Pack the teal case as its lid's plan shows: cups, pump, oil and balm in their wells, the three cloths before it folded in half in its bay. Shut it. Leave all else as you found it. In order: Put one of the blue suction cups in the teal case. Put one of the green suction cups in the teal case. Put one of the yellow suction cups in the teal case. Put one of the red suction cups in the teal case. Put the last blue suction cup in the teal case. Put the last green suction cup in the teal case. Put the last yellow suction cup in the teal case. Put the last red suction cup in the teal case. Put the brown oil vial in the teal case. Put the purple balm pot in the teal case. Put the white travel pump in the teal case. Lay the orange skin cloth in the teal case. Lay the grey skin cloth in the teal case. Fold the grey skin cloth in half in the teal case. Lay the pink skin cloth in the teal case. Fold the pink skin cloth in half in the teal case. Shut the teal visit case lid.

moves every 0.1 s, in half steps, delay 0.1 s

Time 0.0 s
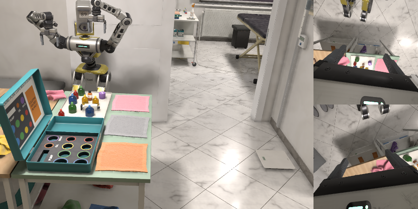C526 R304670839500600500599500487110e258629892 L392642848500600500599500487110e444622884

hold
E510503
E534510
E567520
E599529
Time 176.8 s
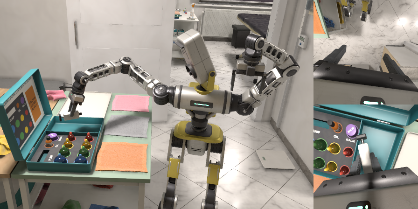C526 R391707625470594483450500587027e460651683 L607632566500600500599500486110e660612602

B500500544
R499500502 B500500531
B500500517
R498498504 L498500499
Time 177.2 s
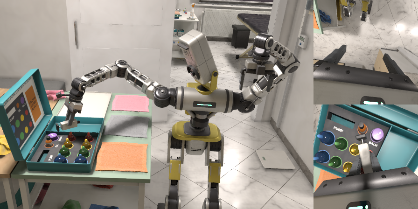C526 R394708607472594481442500581027e456651672 L615632570500600500600500496110e664612611

R500498504 B501500499
B502500499
B504500500
B505500500
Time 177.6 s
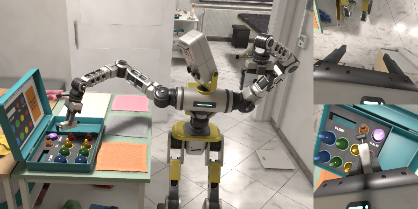C526 R394707607472594480442500581027e457651671 L615632569500600500600500496110e663612610

B506500500
B507500500
B508500500
B508500500
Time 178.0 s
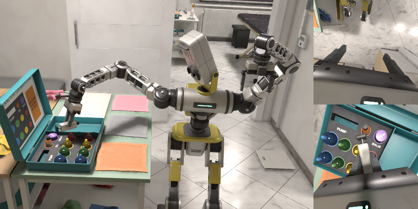C526 R393707604472594480442500581027e457651668 L615632566500600500600500496110e663612607

B509500500
B510500500
B510500500
B510500500
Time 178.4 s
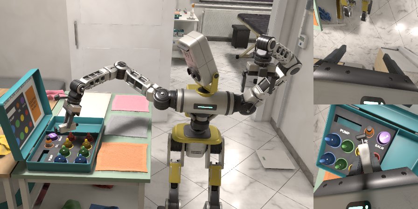C526 R393707599472594480442500581027e456651664 L614632562500600500600500496110e663612603

B510500500
B510500500
B510500500
B510500500
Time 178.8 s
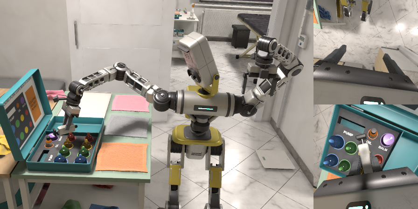C526 R393707595472594480442500581027e456651660 L614632557500600500600500496110e663612598

B510500500
B509500500
B508500500
B507500500
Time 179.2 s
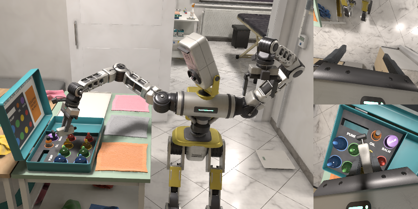C526 R393707591472594480442500581027e456651656 L614632553500600500600500496110e663612594

B506500500
B505500500
B504500500
hold
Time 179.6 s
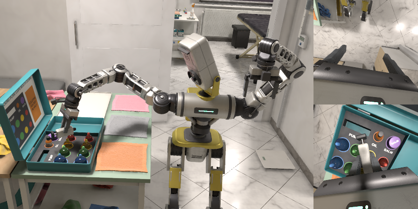C526 R393707589472594480442500581027e456651653 L614632551500600500600500496110e663612592

hold
hold
hold
hold
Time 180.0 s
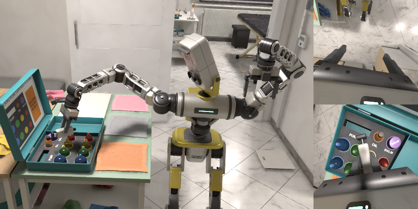C526 R393707589472594480442500581027e456651653 L614632551500600500600500496110e663612592

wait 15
B500500501
B500500509
B500500521
R501500498 B500500527
B500500519
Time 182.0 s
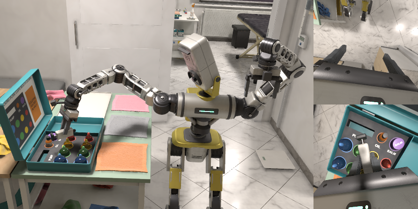C526 R394707581473594479438500579027e455651647 L617632553500600500600500500110e664612597

B505500506
R499498502 B518500500
B534500499
B544500500
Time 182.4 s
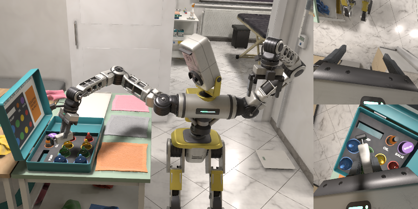C526 R396707573474594478437500577027e455651639 L619632550500600499600500502110e665612590

B545500501
B537500501
B521500500
hold
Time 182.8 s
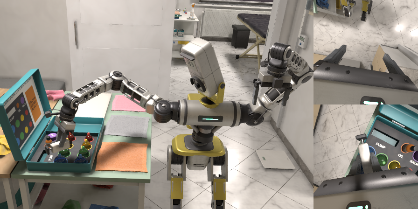C526 R396707554474594479437499577027e455651622 L619633531500600500600500502110e665612575

hold
hold
hold
hold
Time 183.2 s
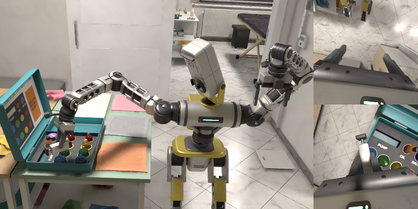C526 R396707555474594479437500577027e455651623 L619632531500600500600500502110e665612575

hold
R487500507500486500500
R475502511500472500500
R472504514500466500500
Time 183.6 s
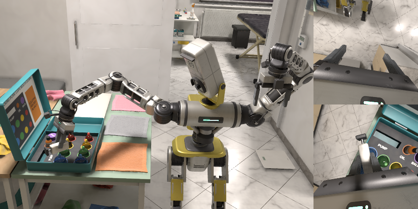C526 R394707555475594477431500573027e454653623 L619632531500600500600500502110e665612575

R472502514499466502500
R472500514499468502500
R472502514502468501500
R472502514502466501500
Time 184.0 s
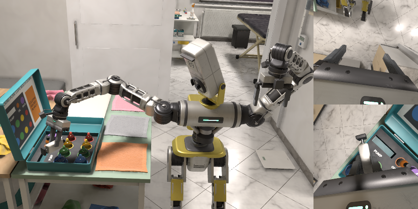C526 R388708558481594471415500553027e452657622 L619632531500600500600500502110e665612575

R473502515499466502500
R472502517499466502500
R471502516502466501500
R472502514502468501500
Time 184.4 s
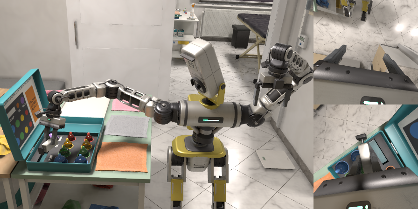C526 R382708562489594467404499530027e449661617 L619632531500600500600500502110e665612575

R472502514501468503500
R471500516501466503500
R472504514500468500500
R474520510500480500500
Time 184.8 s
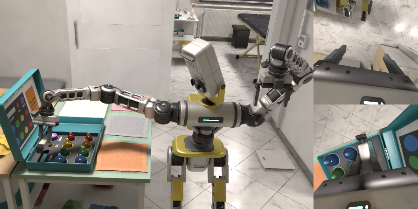C526 R376709565495594466400498508027e446664610 L619632531500600500600500502110e665612575

R475534509
R484540507
R495542502
R499534502
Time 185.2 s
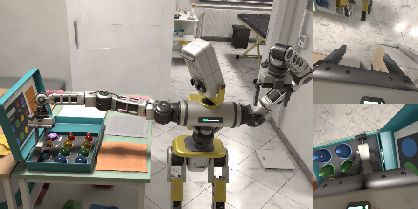C526 R371716566499594465400498499027e443669600 L619632531500600500600500502110e665612575

R500524500
R500512500
hold
hold
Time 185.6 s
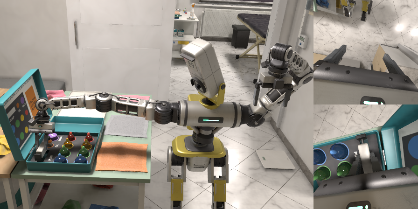C526 R371721566499594465400498499027e443670600 L619632531500600500600500502110e665612575

hold
hold
R499498502
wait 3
R501512503
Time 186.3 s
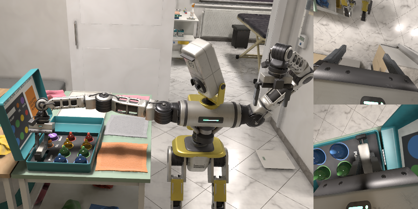C526 R371721566498594466400498499027e443670600 L619632531500600500600500502110e665612575

R501524503
R499522502
R500516500
R500516500
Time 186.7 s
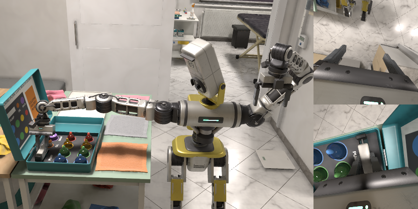C526 R371725567499594466400498500027e443671600 L619632531500600500600500502110e665612575

R500516500
R500514500
R500514500
R500516500
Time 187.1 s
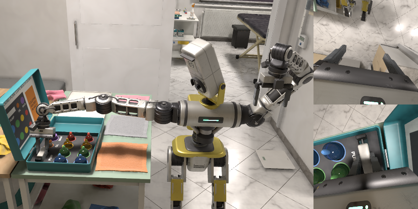C526 R371728567499594466400498499027e443672600 L619632531500600500600500502110e665612575

R500516500
R501512498
R501506498
R500502500
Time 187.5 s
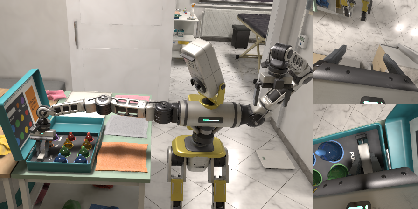C526 R371731567498594466400498499027e443673600 L619632531500600500600500502110e665612575

hold
hold
R500502500502498501510
R500502500502500501509
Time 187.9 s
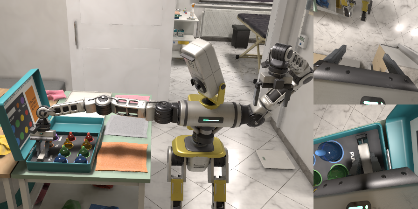C526 R371731567499594466400498499027e443673600 L619632531500600500600500502110e665612575

R500502500501500498500
hold
hold
hold
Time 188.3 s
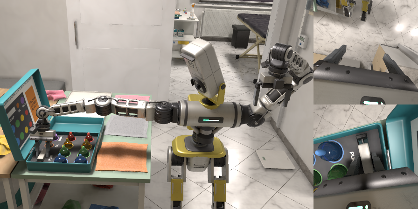C526 R371731567499594466400499499036e442674598 L619633531500600500600500502110e665612575

R500496500
R500484500
R500470500
R502462501
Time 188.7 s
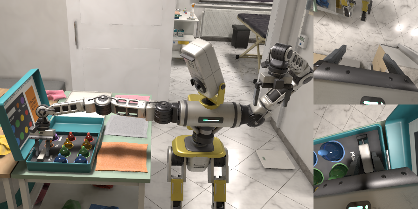C526 R371728567499594466400499499036e442672599 L619632531500600500600500502110e665612575

R504458500
R504458500
R517452498e510486535
R540444495e521478569
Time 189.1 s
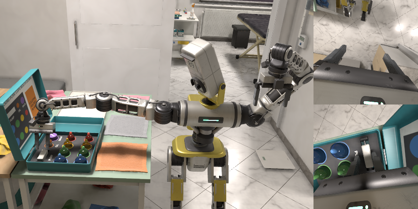C526 R373718566499594467400499499036e443669603 L619632531500600500600500502110e665612575

R550442493e523468568
R532464495e516476537
R511488497e506494510
Re502500501
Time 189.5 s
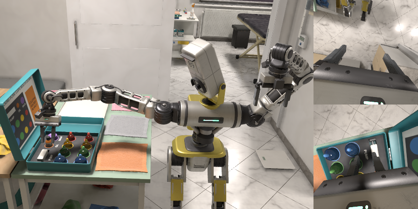C526 R380710565499594467400498499036e447664613 L619632531500600500600500502110e665612575

hold
hold
hold
hold
hold
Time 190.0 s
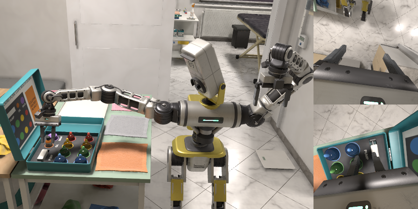C526 R380710566499594466400499499036e447664613 L619632531500600500600500502110e665612575

R500502500
hold
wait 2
L503500499
L511500497497496501500
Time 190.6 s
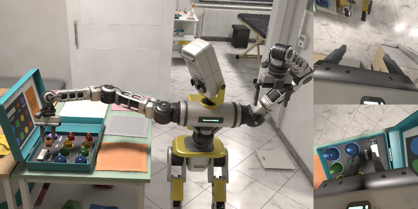C526 R380711566499594466400499499036e447664613 L619632531500600500600500502110e665612575

L527498492495490504500
L547498490492484507500e526510526
R501500498 L565500486489478508500e534516537
L581504486487474511500e543524542
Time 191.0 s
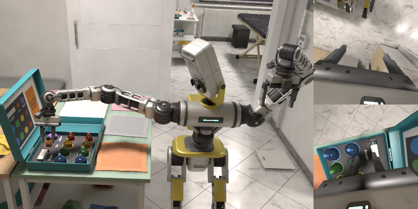C526 R380711566499594466400499499036e447664613 L627632529497600495599504511110e668614578

L596510488486470513500e552536546
L608520487487468515500e558546549
L614532489487468518500e558556549
L616546490489468519500e558566544
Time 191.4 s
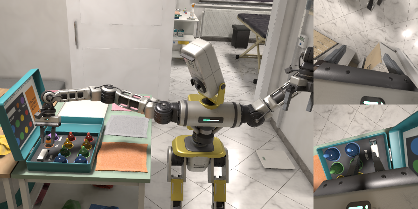C526 R380711565499594466400499499036e447664613 L652637526487597482592519535110e683624590

L612560489491470520500e556576539
L600576485493476521500e554584530
L584588481495480520500e549590519
L566596477495486520500e542592507
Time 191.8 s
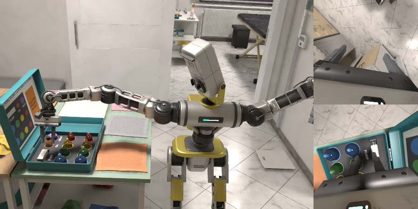C526 R380711565499594466400499499036e447664613 L674653523475593473579536550110e695643597

L543602472498492520500e534592496
L522600464500496516500e526584487
L504594461502500513500e518574476
L488584461500504512500
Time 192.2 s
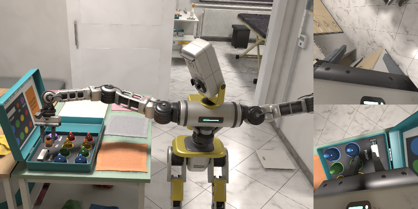C526 R380711565499594466400499499036e447664613 L680674516464589471571546553110e701662594

L477572464500506509500e509560471
L473558466499506506500e503548470
L475546472500506504500e501538473
L478534478501506503500e502528480
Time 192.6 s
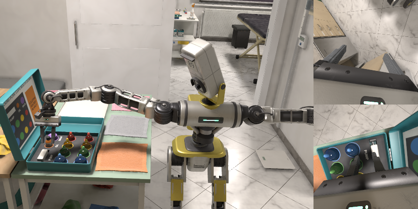C526 R380711565499594466400499499036e447664613 L675687509458586473571550549110e702671589

L485522487
L491510495500502500500
hold
hold
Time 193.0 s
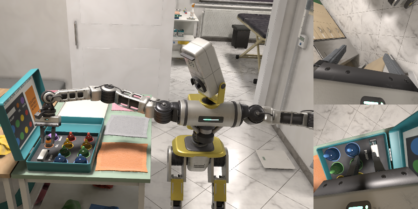C526 R380711565499594466400499499036e447664613 L672691506457586474572551548110e702675585

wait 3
L497502496499500502500
L489508491499502502500e500510491
L477518485499506502500e499520481
L463526477498510503500e497522469
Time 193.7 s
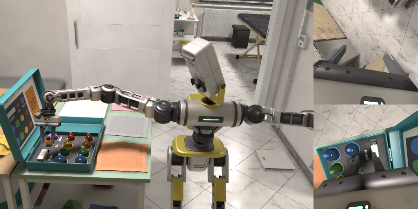C526 R380711565499594466400499499036e447664613 L670692505455586474572551547110e701677583

L449534469496514503500e493530459
L432536462495518502500e488534447
L412536457495524502500e482534435
L394532456492528498500e474530424
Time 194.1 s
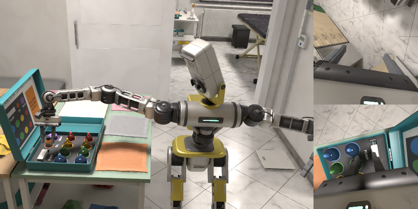C526 R380710565499594466400499499036e447664613 L658699498451584477576554536110e699684572

L377528458490532494500e468522418
L364522465486536492500e460508411
L355514471484540488500e452496406
L352508481480540482500e446482408
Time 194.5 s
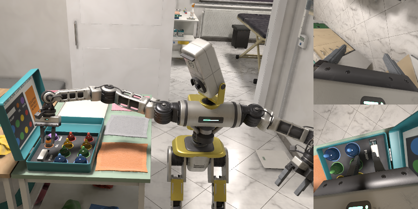C526 R380711565499594466400499499036e447664613 L630705489450585483585552511110e690687552

L355506492478542478500e438472410
L365504504476542477500e437464421
L377504511474540476500e435456431
Re502502501 L394506516474538474500e436448439
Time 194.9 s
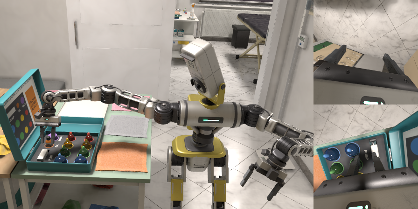C526 R380711565499594466400499499036e447664613 L602706488459590484590538479110e679682538

L412510517475534475500e441448453
Re500506500 L431510516479530477500e444450464
L447508513480526479500e455452474
L461510512484520484500e461462483
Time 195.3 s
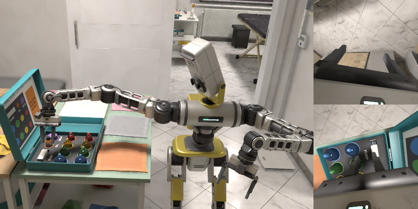C526 R380711565499594466400499499036e447664613 L581709492473593475585511449110e663668526

L475506509488514489500e474474490
L485504506493508492500e485486494
Le490492497
hold
